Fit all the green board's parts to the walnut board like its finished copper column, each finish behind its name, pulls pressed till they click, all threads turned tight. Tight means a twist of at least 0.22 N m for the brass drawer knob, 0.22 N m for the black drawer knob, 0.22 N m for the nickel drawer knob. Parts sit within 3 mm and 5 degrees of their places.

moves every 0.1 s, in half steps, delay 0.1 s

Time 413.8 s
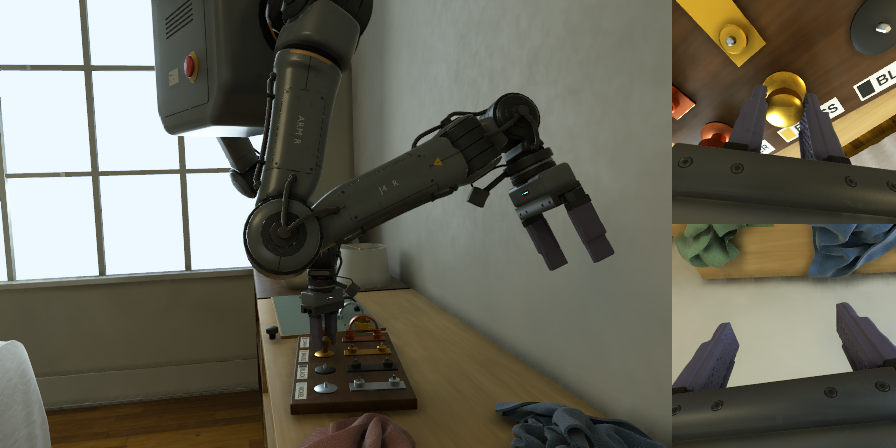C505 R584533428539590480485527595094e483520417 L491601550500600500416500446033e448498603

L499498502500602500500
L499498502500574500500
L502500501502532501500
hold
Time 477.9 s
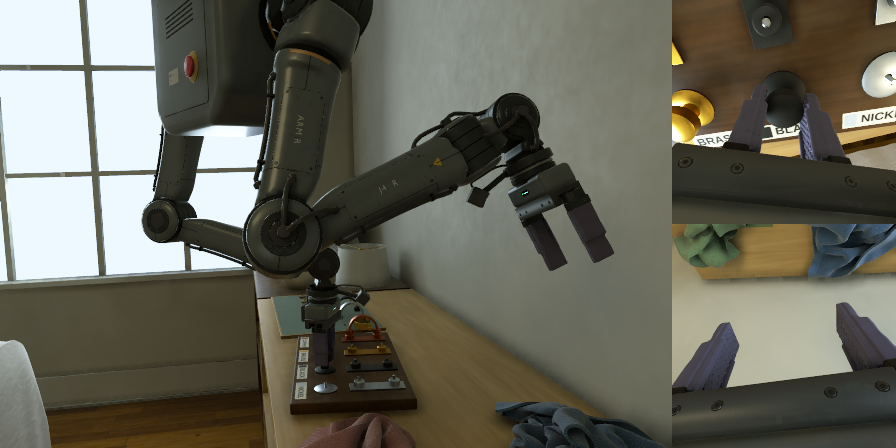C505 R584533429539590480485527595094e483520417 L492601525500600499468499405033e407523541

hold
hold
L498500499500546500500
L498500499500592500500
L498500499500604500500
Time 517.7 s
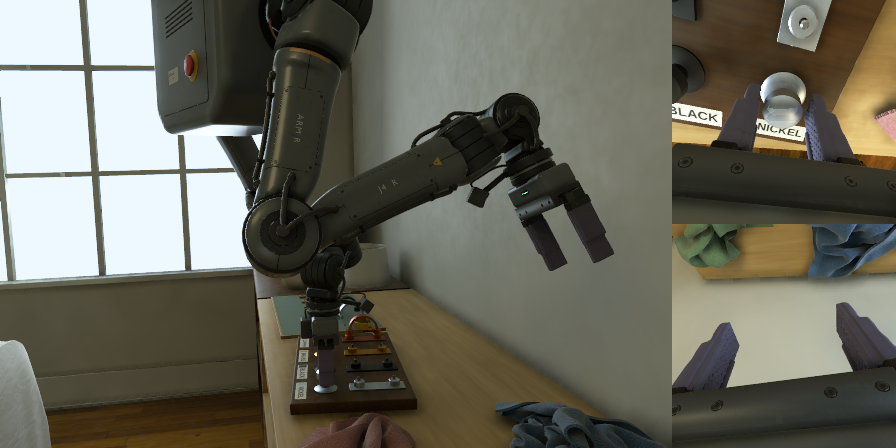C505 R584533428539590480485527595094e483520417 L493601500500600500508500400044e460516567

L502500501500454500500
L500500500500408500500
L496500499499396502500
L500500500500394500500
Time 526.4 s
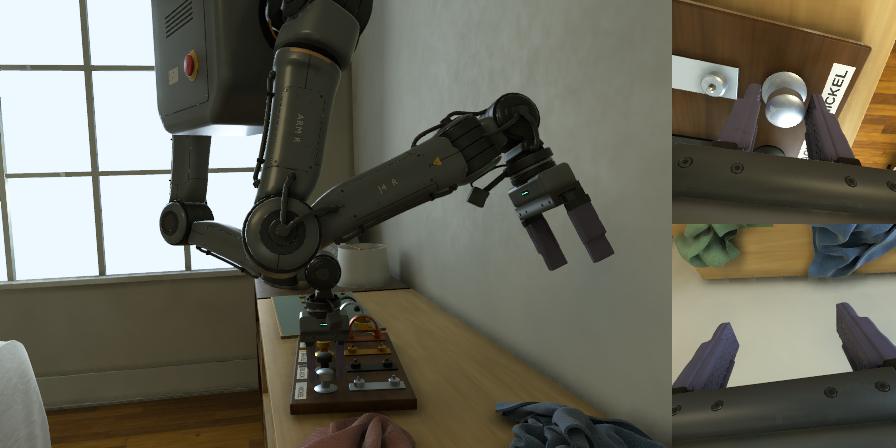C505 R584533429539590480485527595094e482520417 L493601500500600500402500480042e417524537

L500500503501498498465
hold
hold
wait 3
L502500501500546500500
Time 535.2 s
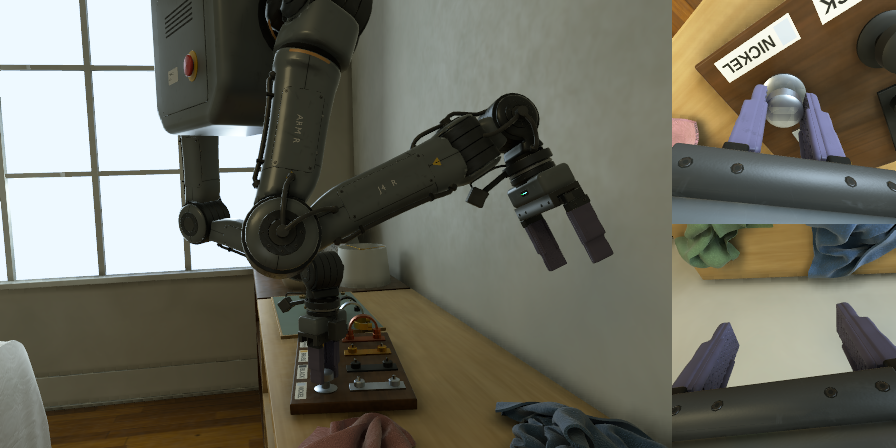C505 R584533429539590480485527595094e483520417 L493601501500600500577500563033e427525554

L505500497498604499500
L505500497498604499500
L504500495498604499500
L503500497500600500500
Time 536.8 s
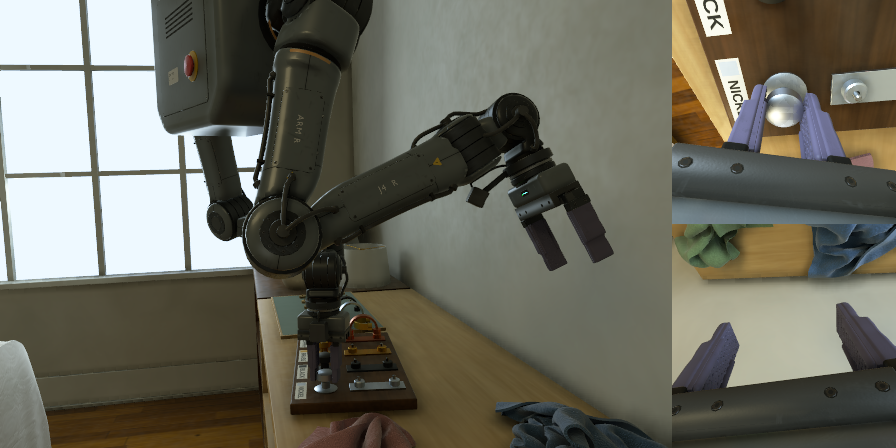C505 R584533429539590480485527595094e483520417 L493601501500600500595500468034e440523560

L501500498500538500500
L500500500500524500500
hold
hold
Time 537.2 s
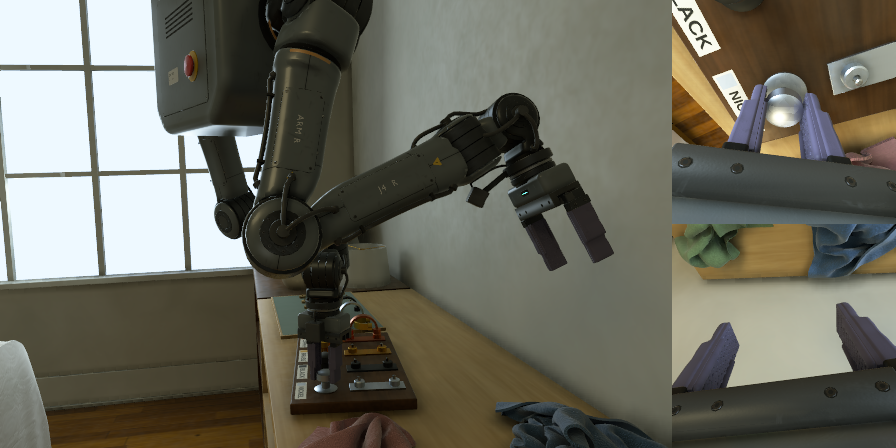C505 R584533428539590480485527595094e483520417 L493601500500600500588500452033e443522561

L500500500500504500513
hold
hold
hold
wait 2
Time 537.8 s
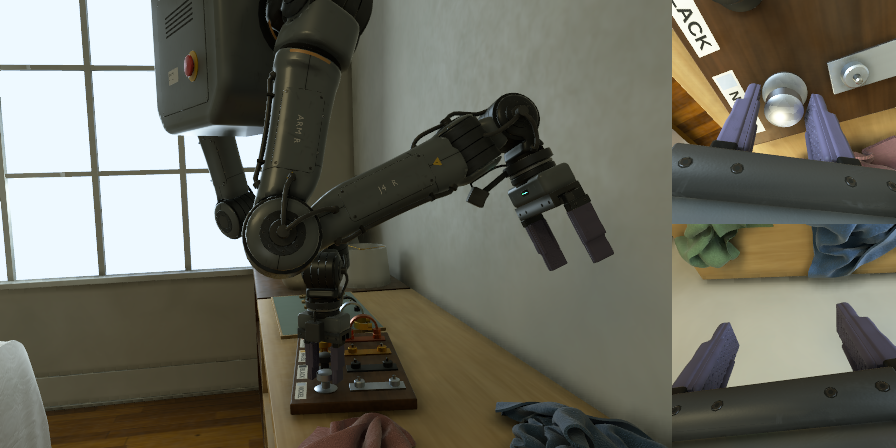C505 R584533428539590480485527595094e483520417 L493601500500600500587500451046e443522561

hold
hold
L500480497
L500460500
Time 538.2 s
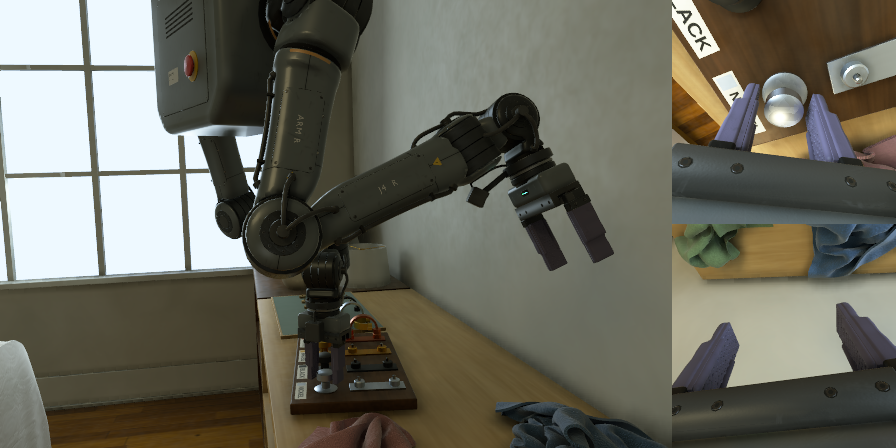C505 R584533429539590480485527595094e483520417 L493599500500600500587500451046e442523560

L502450504
L508448509e443518412
L510448513501500498500e414512375
L508454535502506494500e421502419
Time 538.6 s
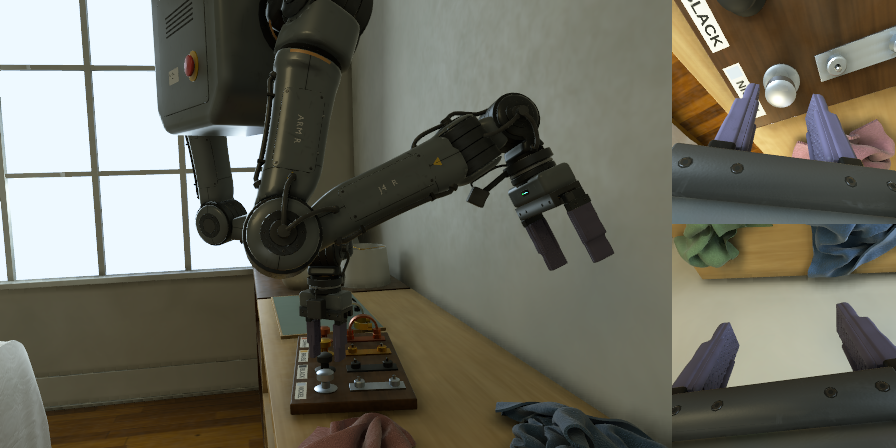C505 R584533429539590480485527595094e483520417 L495588502501600499587499451046e430526542

L521460572504520480500e459498549
L542470602504528470540e498486675
L546486611505530468540e519454726
L543496605506530471540e524422722
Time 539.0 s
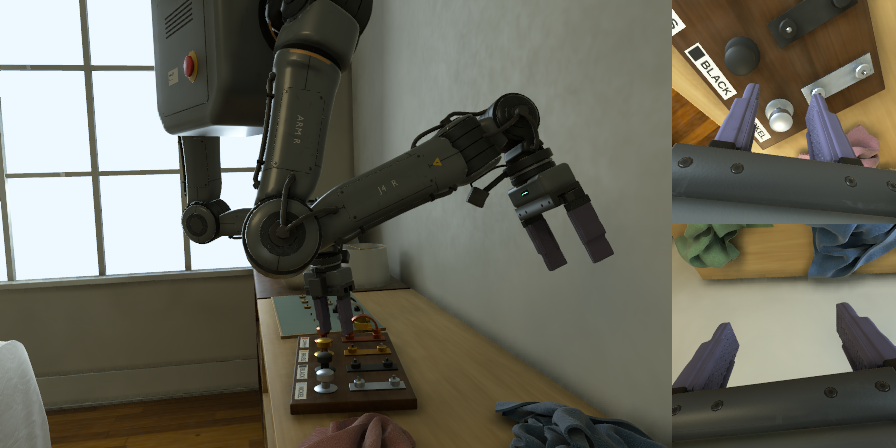C505 R584533429539590480485527595094e483520417 L502581521519598501575486435046e426522569

L541500607506528471540e518400691
L544498614505528468540e502394655
L540498618508530468500e483404615
L534498622511528468500
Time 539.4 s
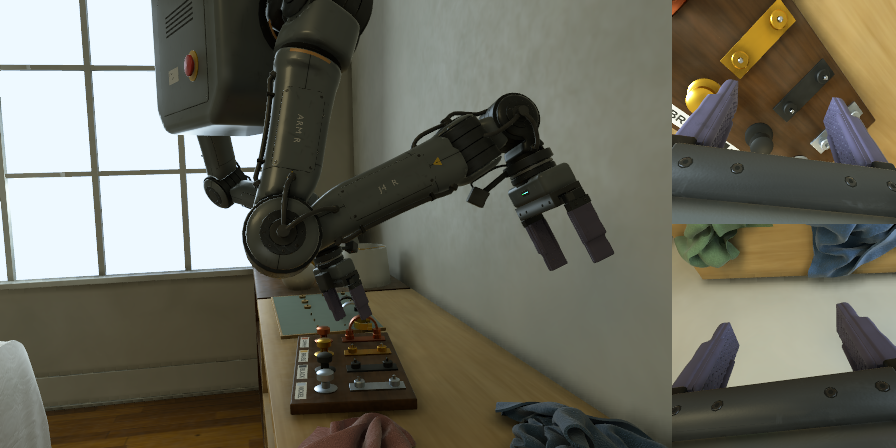C505 R584533429539590480485527595094e483520417 L511581546540592500554476420086e427501603

L532496622512526466500
L529496622515526466500
L523498623518526466500
L518498623520524467500
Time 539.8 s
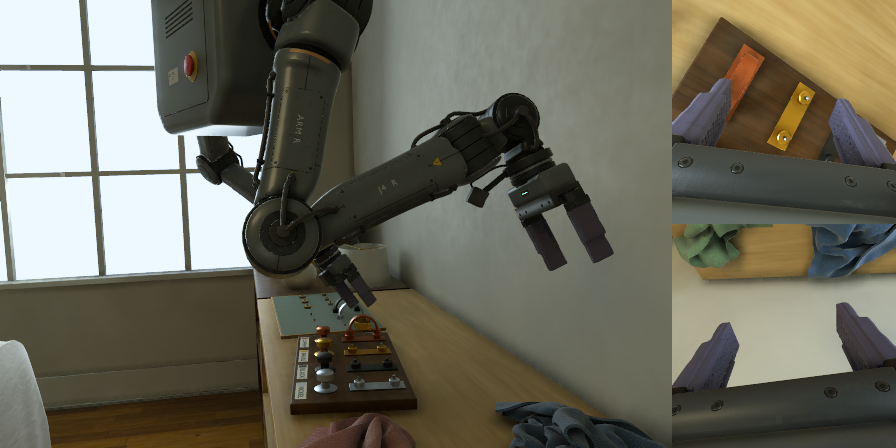C505 R584533429539590480485527595094e483520417 L517581572561579499531475408094e418488613

L515496624521522468500
L510496623522522467500
L507500620524520465500
L505510613524518468500
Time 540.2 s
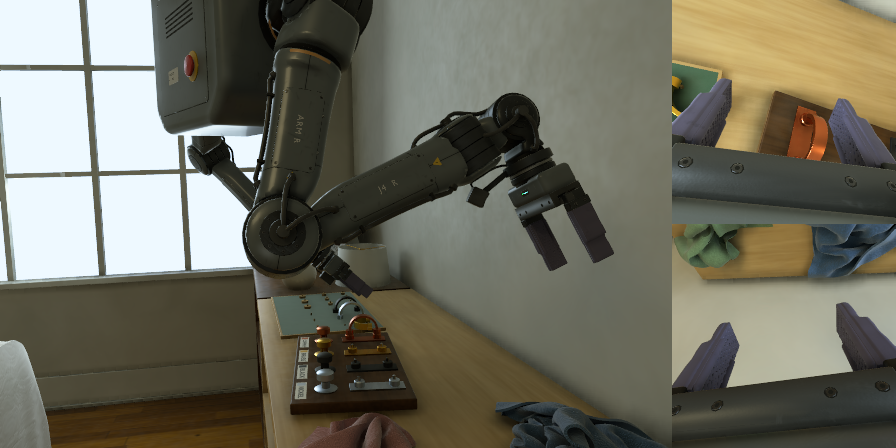C505 R584533429539590480485527595094e483520417 L519580600579561499509487401094e413483615

L507534599523516472500
L506554578518510478500
L503566544509504489500
L501564521
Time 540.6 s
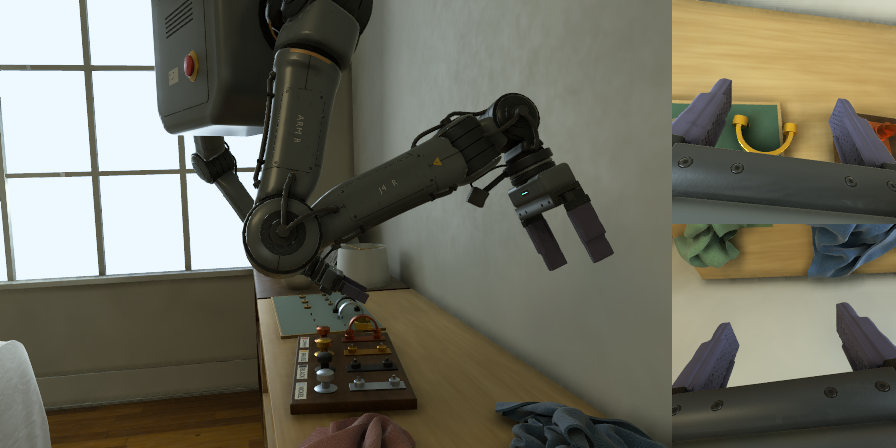C505 R584533429539590480485527595094e483520417 L520590617588548499499499400094e419492609

L499550507
L499534502
L500516500500500500500
hold
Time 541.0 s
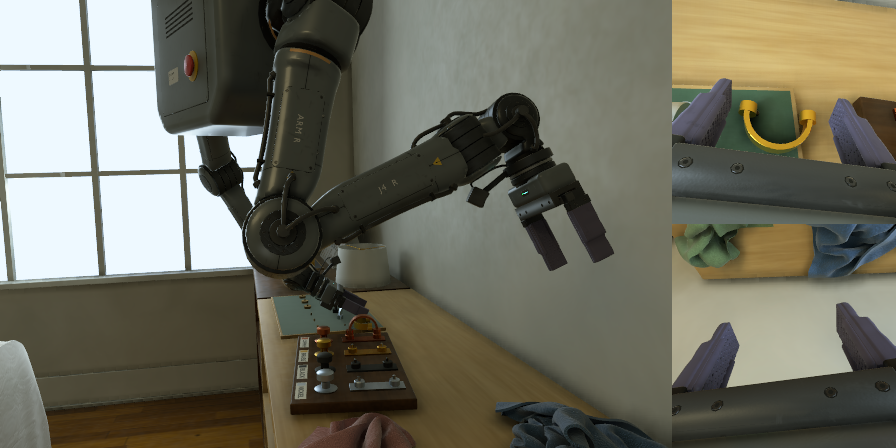C505 R584533428539590480485527595094e483520417 L520598618588548499499499400094e423498605

L502500501
hold
L500502500
L500506500500498500500
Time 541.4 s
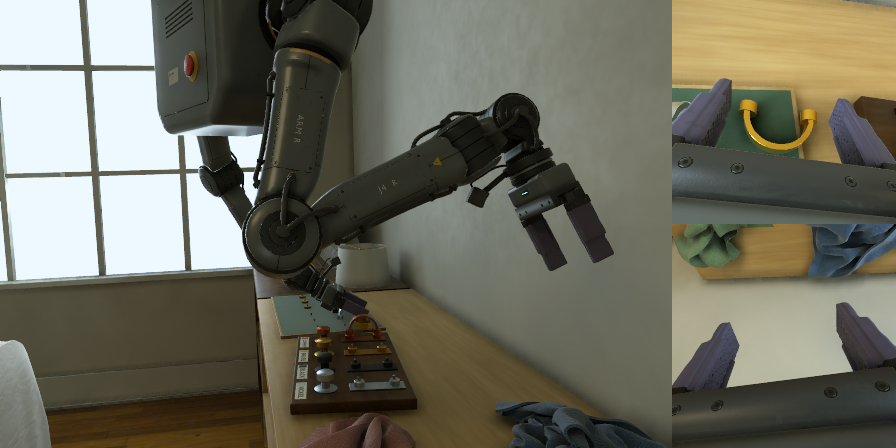C505 R584533428539590480485527595094e483520417 L520598618588548499499499400094e424499605

L500510500
L500510497
L500510500
L500512500500498500500
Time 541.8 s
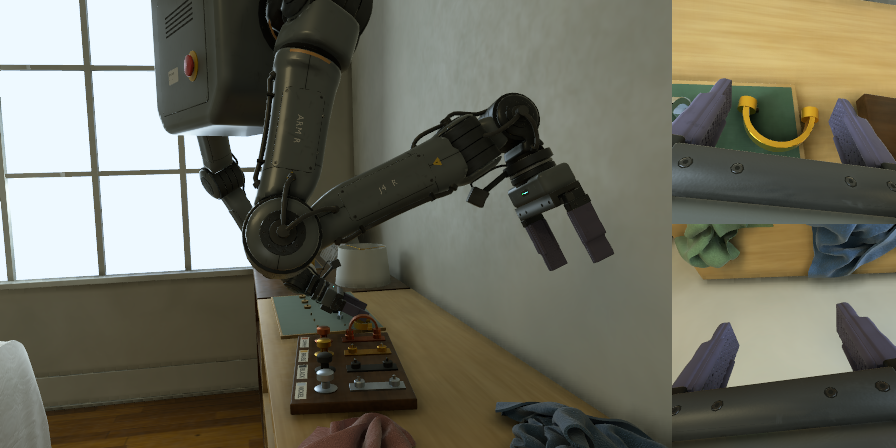C505 R584533428539590480485527595094e483520417 L520600618588548499500499400094e425500603

L501512498
L501512498
L503510500
L504510501
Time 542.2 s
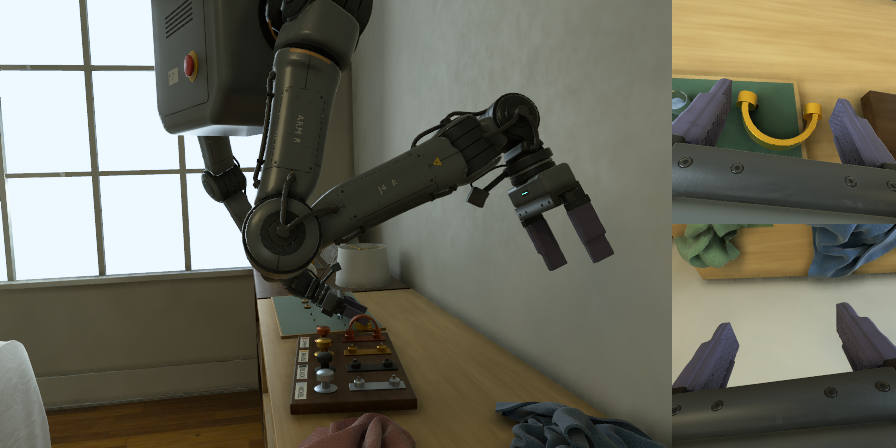C505 R584533428539590480485527595094e483520417 L521603618588548500501499400094e426502601

L503510500
L503512500
L506510499
L509506502
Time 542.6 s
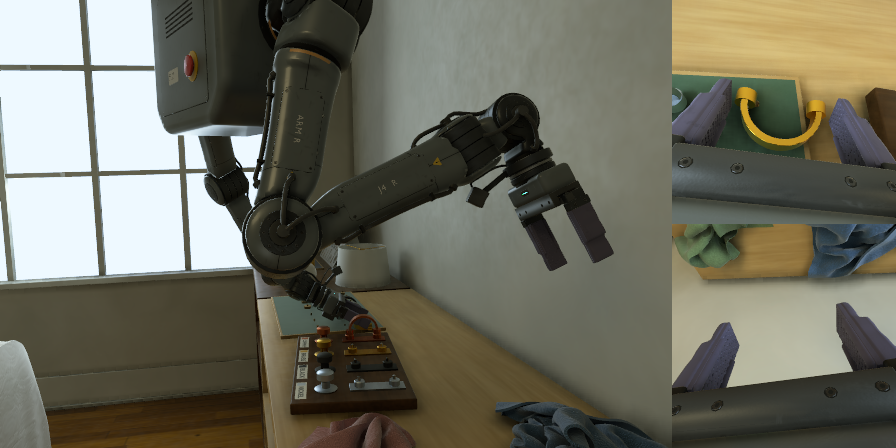C505 R584533428539590480485527595094e483520417 L522605617588548500501499400094e429505599

L510504500
L508504499
L504504501
hold
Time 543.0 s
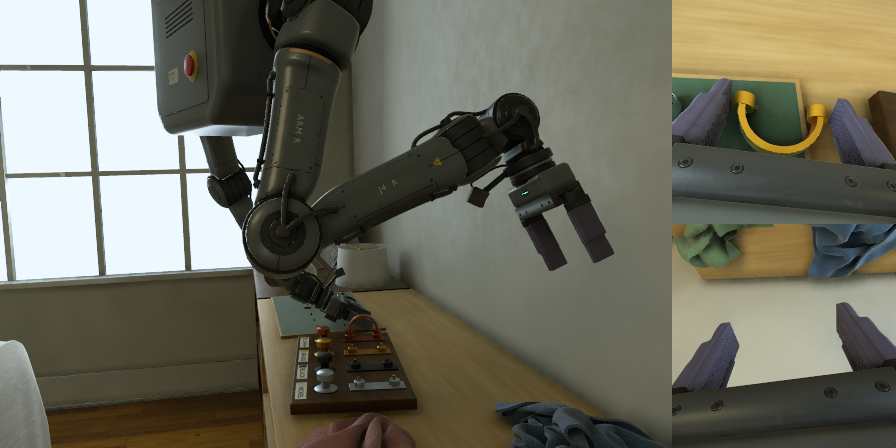C505 R584533428539590480485527595094e483520417 L523606618588548500501499400094e431506597

hold
L500500500500500500460
L500500500500500500460
L501500498500500500460
hold
L500500500500500500460
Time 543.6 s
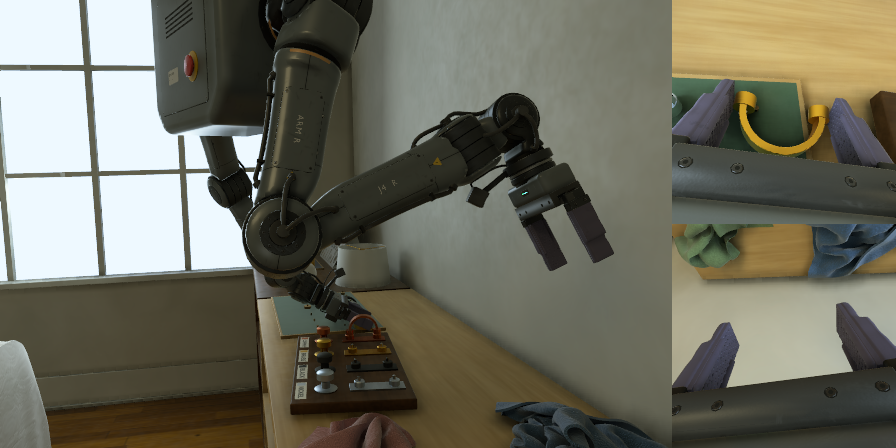C505 R584533429539590480485527595094e483520417 L523606618588548500501499400090e431506597

L500500500500500500490
L500500500500500500490
L500500500500500500490
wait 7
L500480500
L500458500
L498430499
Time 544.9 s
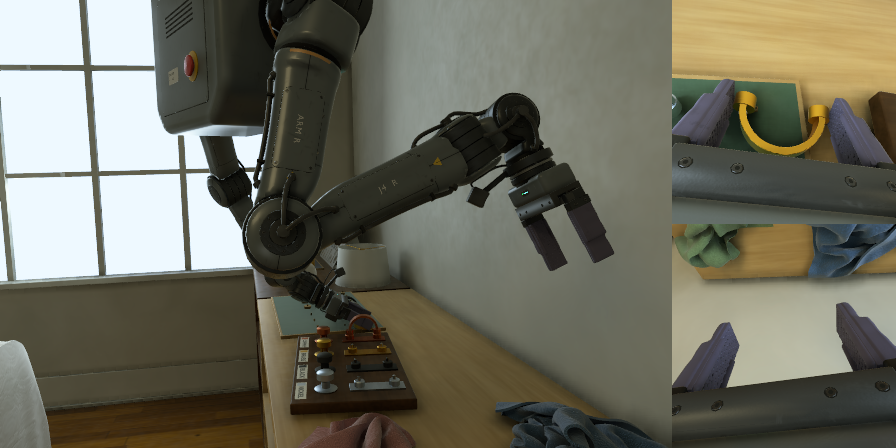C505 R584533428539590480485527595094e483520417 L524603617588548500501499400089e427502601

L499408489499500502500
L500404472491498505500
L498418452477494512500e463432545
L497446441458486525500
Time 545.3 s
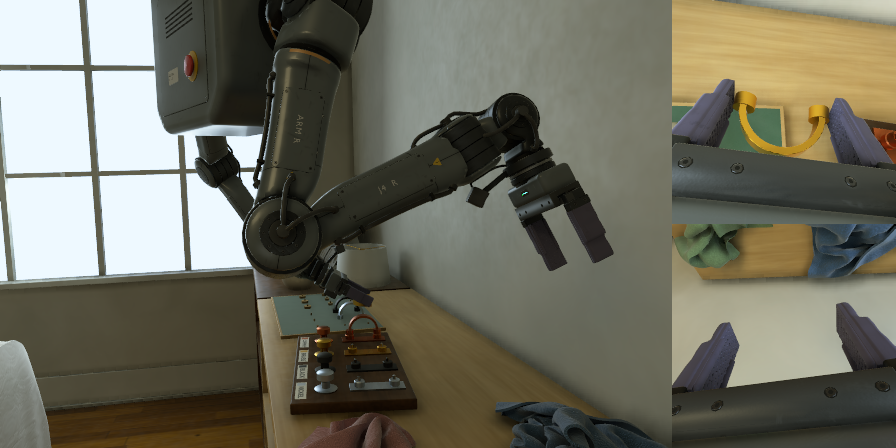C505 R584533429539590480485527595094e483520417 L523585613586551500503494400089e417486613

L497470438444478537500
L498484433437472542500
L495492428439468546500
L492498421445466548500
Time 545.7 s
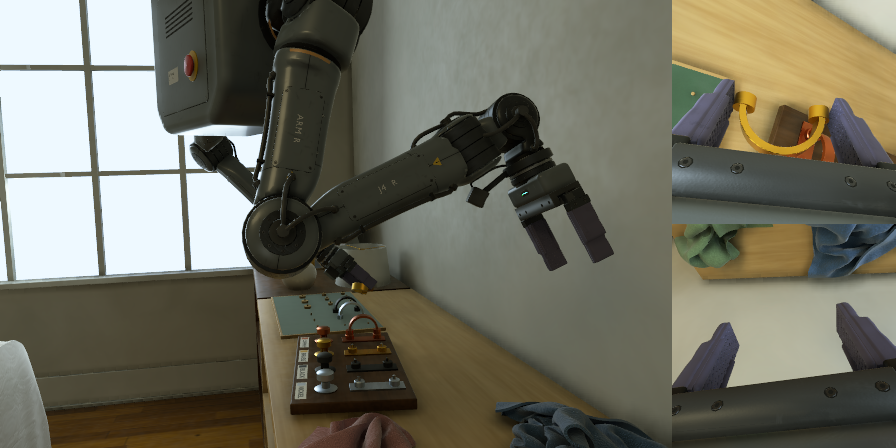C505 R584533429539590480485527595094e483520417 L522578599570571488528458414089e417480617

L493502417446464549500
L493502414450460552500
L493502417455458554500
L492502416459458557500e571520489
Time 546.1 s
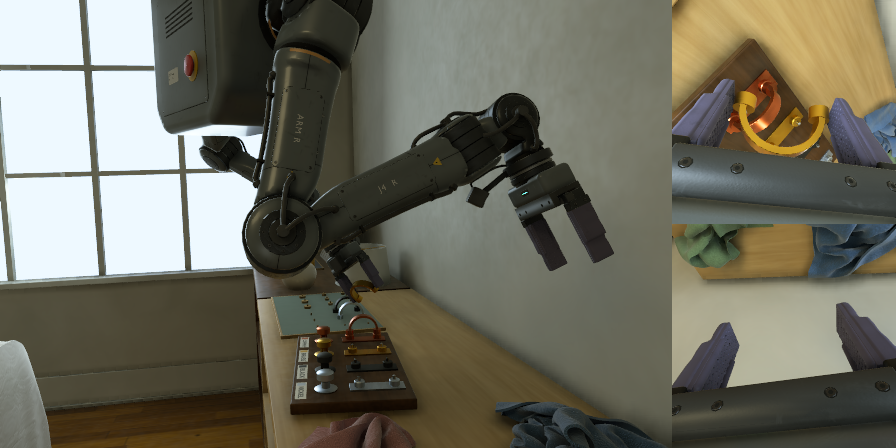C505 R584533428539590480485527595094e483520417 L520578581545585475567448447089e427483616

L491504417460458558500e578522484
L493510424466456560500
L493516430470456561500
L494530435475462555500
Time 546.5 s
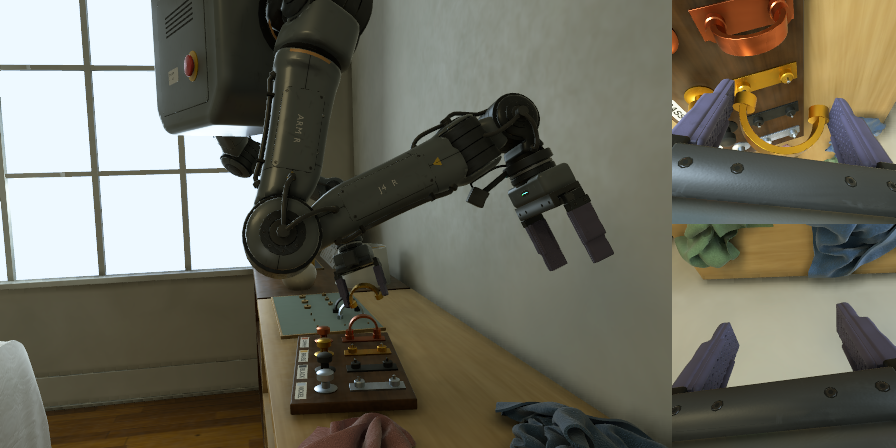C505 R584533429539590480485527595094e483520417 L518580564517590461596475486089e443489611

L493546442483470543500
L496558458492484525500
L499564476
L500552490
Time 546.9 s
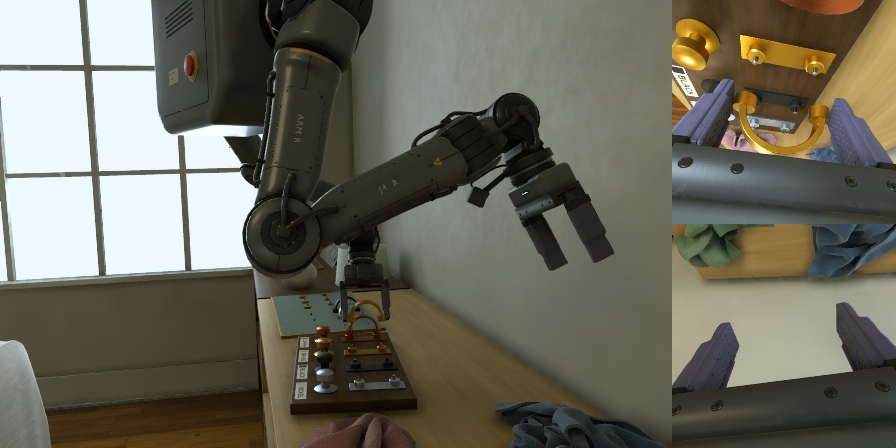C505 R584533428539590480485528595094e483520417 L517591553501588453600501505089e454496602

L500534497
L500516500
hold
hold
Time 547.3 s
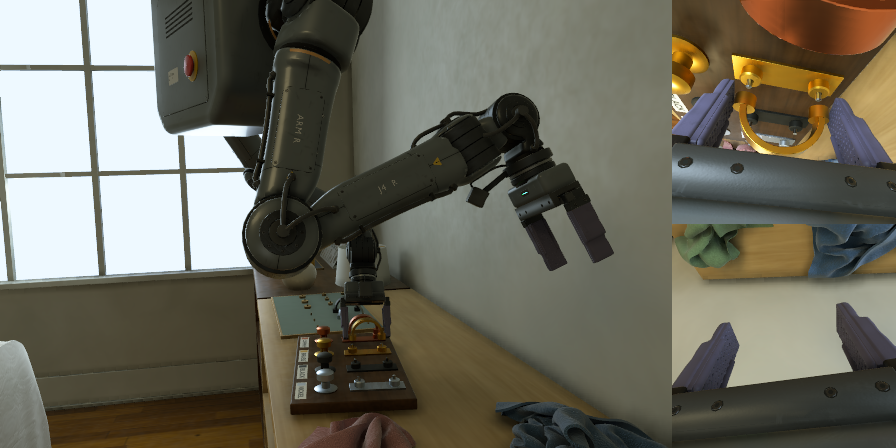C505 R584533428539590480485527595094e483520417 L517598552501588453600501505089e455498600

hold
L500504503501498498500
L500508503503496497500
L499510502
L500510500
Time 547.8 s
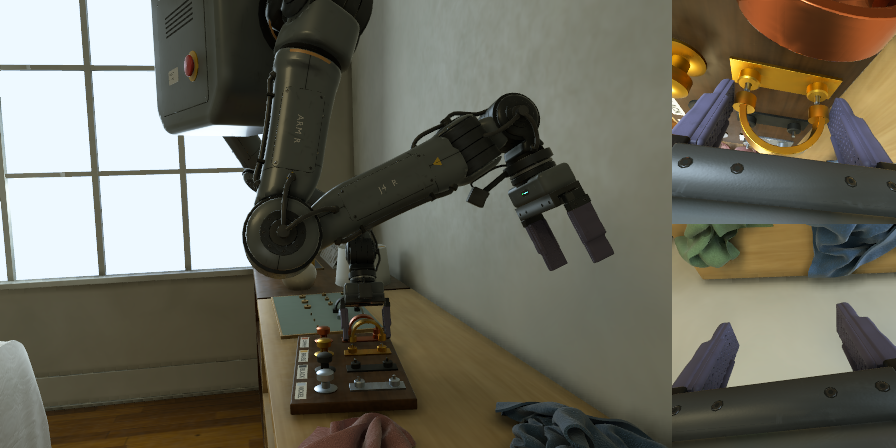C505 R584533428539590480485527595094e483520417 L517599552503589454600500507089e454498600

L500510500
L500510500
L500512500
L500512503
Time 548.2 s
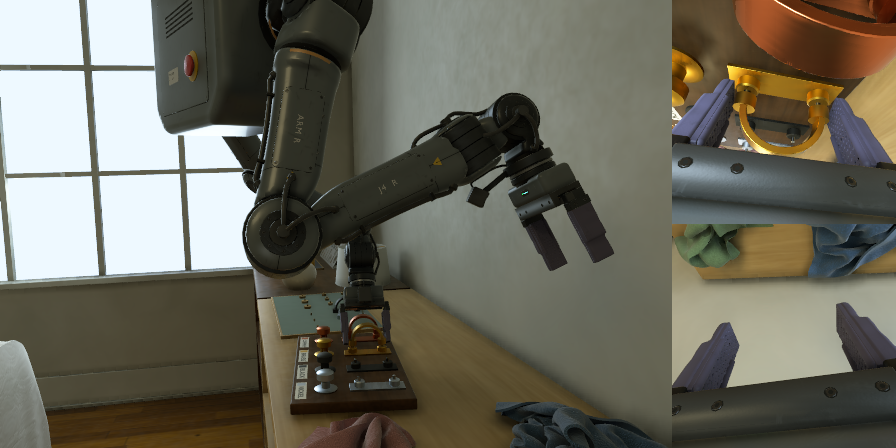C505 R584533428539590480485527595094e483520417 L517601552503589454600500506089e454499599

L500510503
L500514503
hold
hold
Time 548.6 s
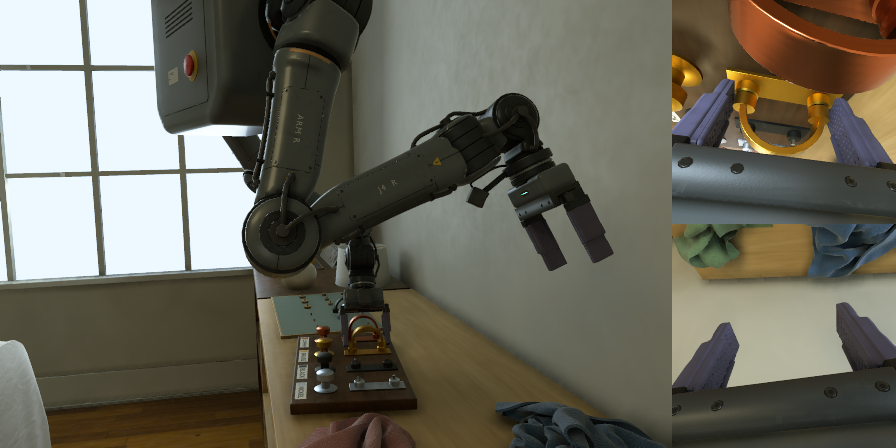C505 R584533429539590480485527595094e482520417 L517602552503588453600500506089e455499598

L502510501506498499510
L502506501
hold
hold
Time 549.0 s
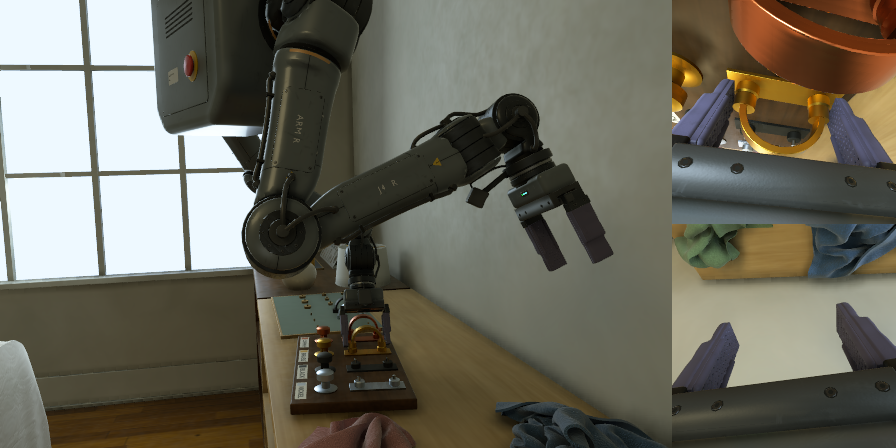C505 R584533429539590480485527595094e483520417 L517602552503589454600500506094e455500598

L500500500500500500500
hold
hold
hold
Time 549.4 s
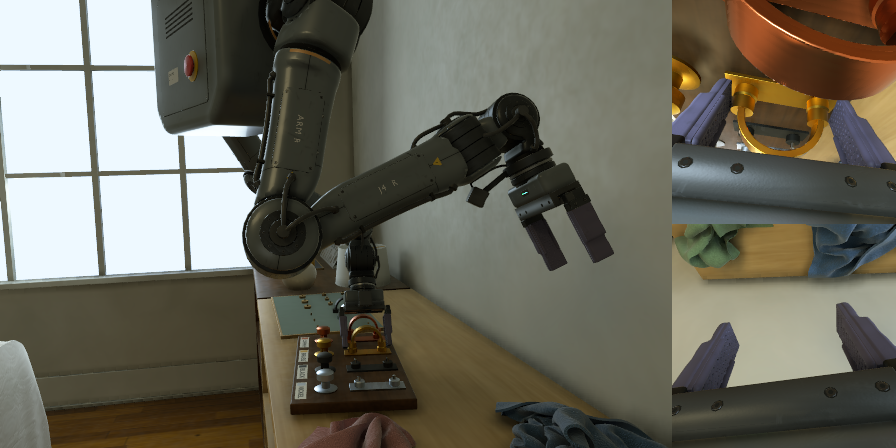C505 R584533429539590480485527595094e483520417 L517603552503589454600500507094e455500598

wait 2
L497496500
L497490500
L497482500
L500470500
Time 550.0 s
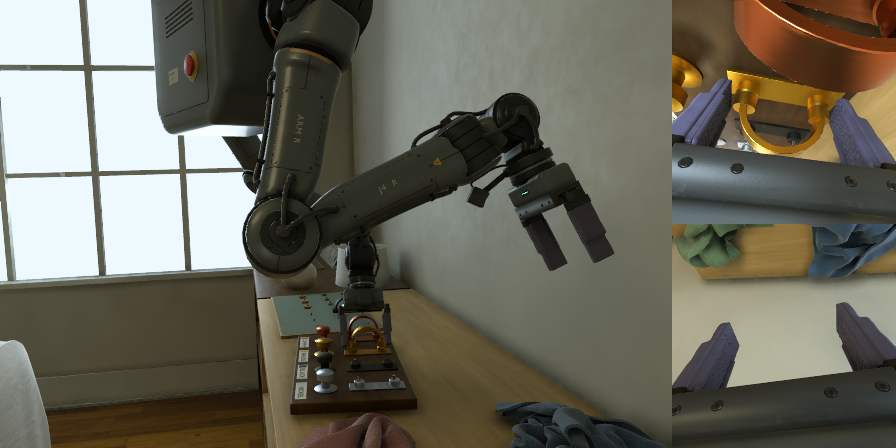C505 R584533428539590480485527595094e483520417 L516601552503589454600500507094e454499599

L500442500
L502418504500498500500
L498414524503490503500
L496424549506480502460
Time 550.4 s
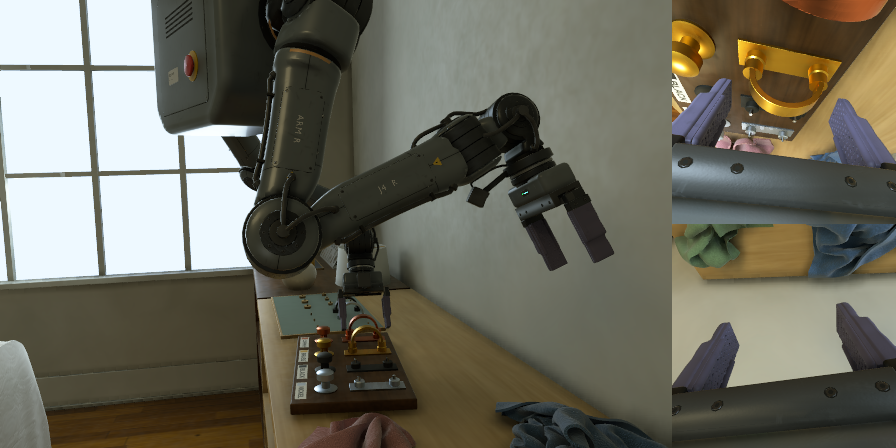C505 R584533428539590480485527595094e483520417 L516587553504589455600500508094e449494606

L494458576509468505460
L492492597511456506460
L492506605509450505500e451478525
L491510609509450505460
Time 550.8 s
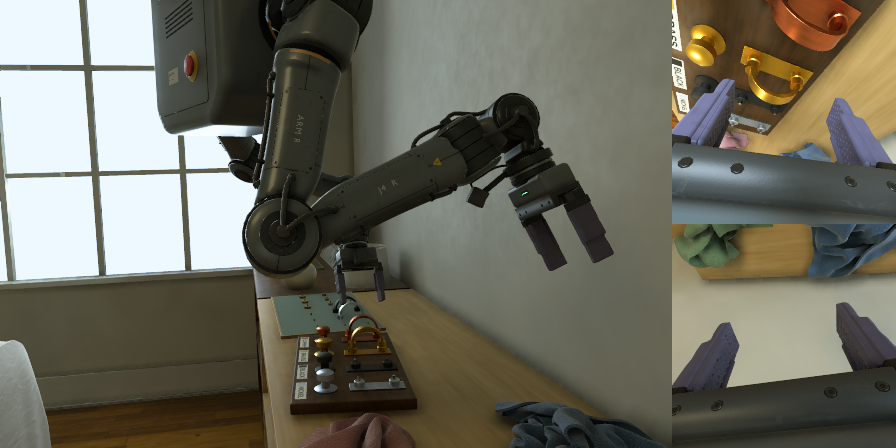C505 R584533428539590480485527595094e483520417 L515579571512592464593502536075e438488613

L489510610509450502467
L489510608507450501500
L489510608507450498500
L492510607505450497500
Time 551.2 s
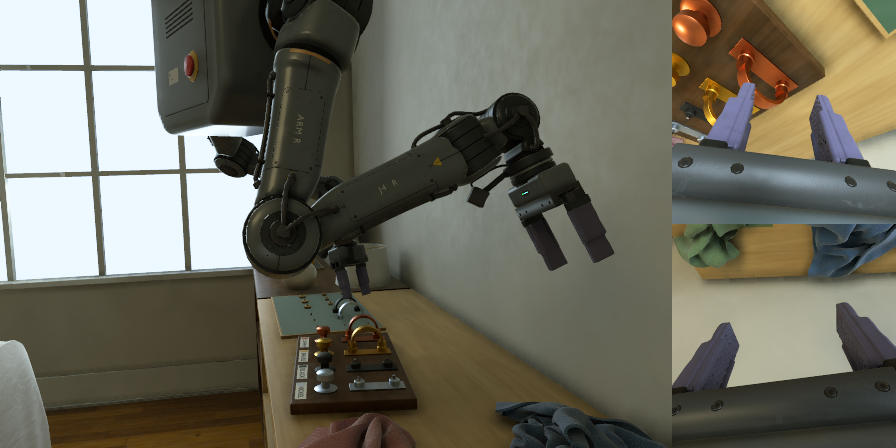C505 R584533429539590480485527595094e483520417 L513581596522594476573500569050e429485615

L491508609502450494500
L491508609501450493500
L489508610501450493500
L492508607500450490500
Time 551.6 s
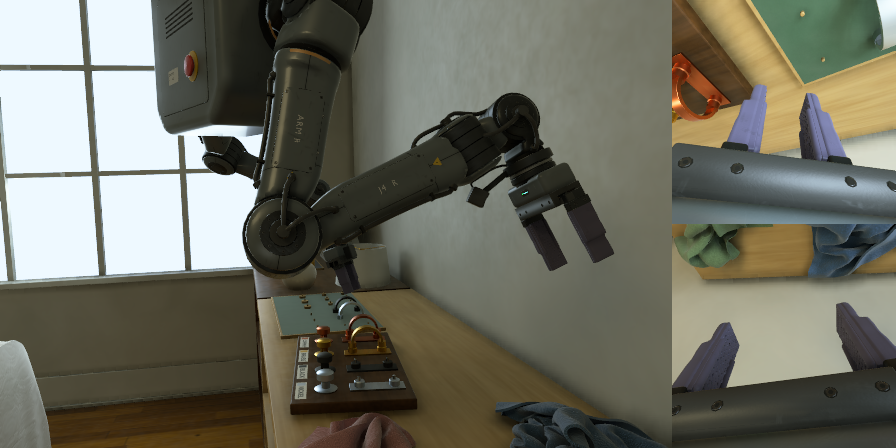C505 R584533429539590480485527595094e483520417 L510584620533594488541497591034e422484616

L491506609499450489500
L489508608497452487500
L491508602496454486500
L492510592496458486500
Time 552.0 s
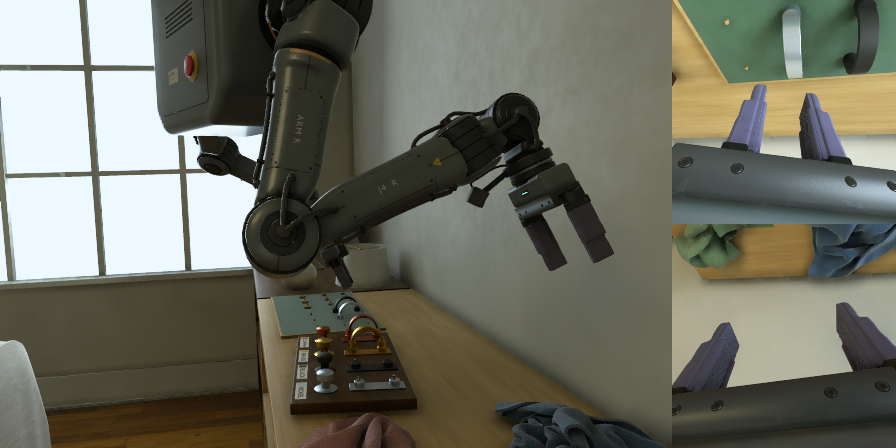C505 R584533429539590480485527595094e483520417 L508585644543590501504497600034e420485615

L493520572496468489500
L495532547496478492500
L499532523
L499526507501496498500
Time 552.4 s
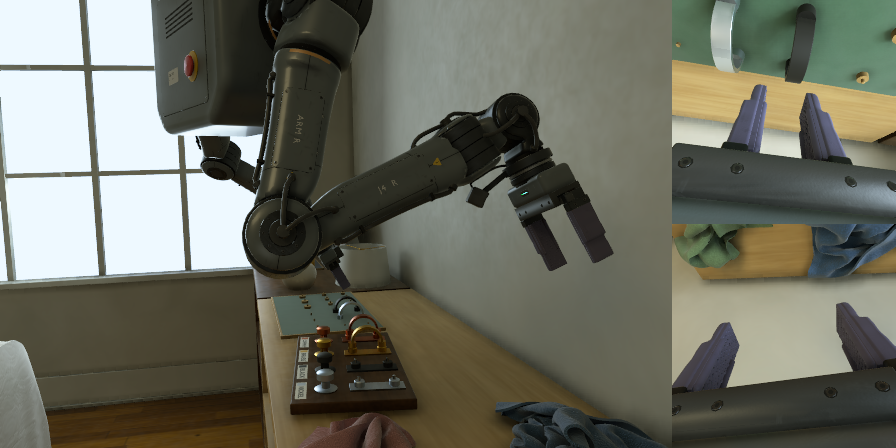C505 R584533429539590480485527595094e483520417 L507590658549587508482501598034e425489612

L499516502
hold
hold
hold
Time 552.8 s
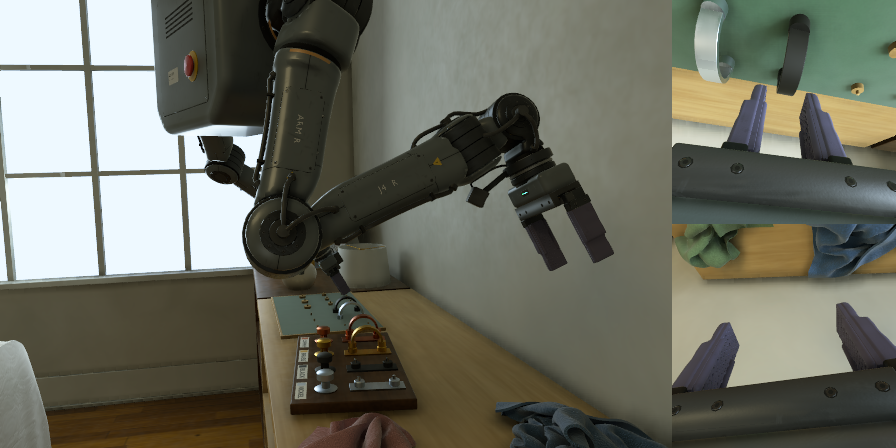C505 R584533428539590480485527595094e483520417 L507593659549587509481500598034e425490612

L502510501500502500500
L500522503
L504524501500502500500
L506522499
